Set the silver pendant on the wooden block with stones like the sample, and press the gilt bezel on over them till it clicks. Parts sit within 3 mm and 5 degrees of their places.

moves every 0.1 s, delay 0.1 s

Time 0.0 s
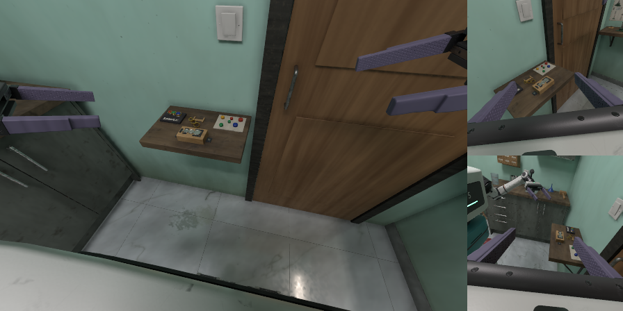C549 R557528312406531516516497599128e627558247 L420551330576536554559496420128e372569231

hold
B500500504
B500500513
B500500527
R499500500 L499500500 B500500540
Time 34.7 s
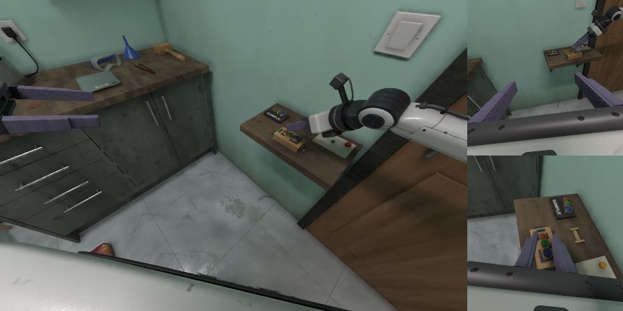C549 R555586357472568568592500539052e626543254 L420551330576536554559496419128e372569231

R500488461506500503500
R499490465506500502500
R499492473504500502500
R499495481502500501500
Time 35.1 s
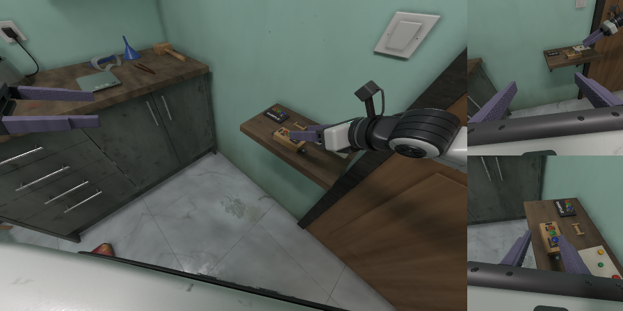C549 R555581342470561574592500538060e632543243 L420551330576536554559496419128e372569231

R500498491
hold
hold
R500500500
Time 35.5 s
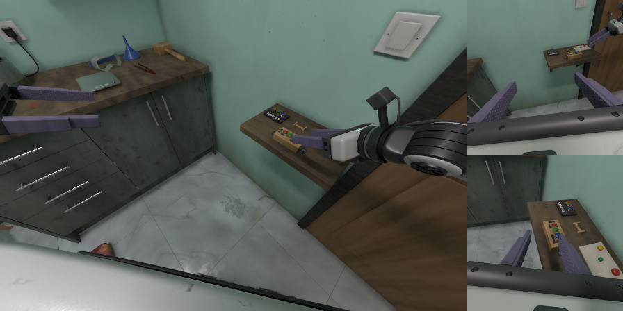C549 R555580337469559575592500538060e633543239 L420551330576536554559496420128e372569231

hold
hold
hold
hold
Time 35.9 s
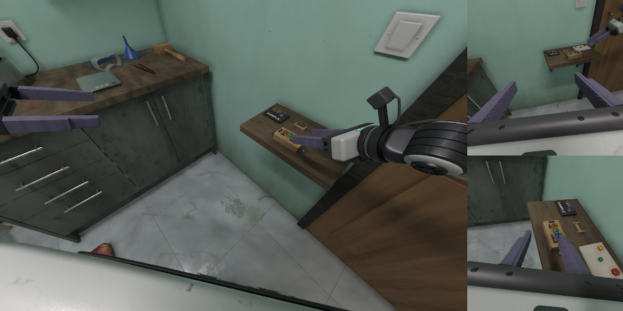C549 R555580337469559575592500538060e633543239 L420551330576536554559496420128e372569231

hold
hold
hold
hold
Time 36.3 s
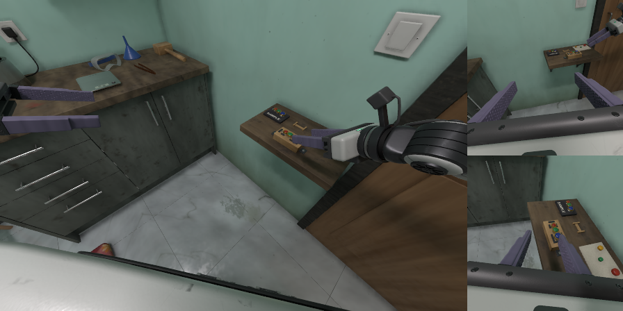C549 R555580337469559575592500538060e633543239 L420551330576536554559496420128e372569231

done
